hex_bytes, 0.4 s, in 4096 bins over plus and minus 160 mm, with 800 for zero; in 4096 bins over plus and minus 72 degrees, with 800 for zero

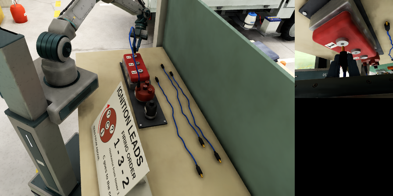R -26 691 1178, -18 72 -67, 96 0 -26, 16. Base. Camera 839, 5 68 73, 100 -7 0

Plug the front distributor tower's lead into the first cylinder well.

854800855800800800FFF800800800
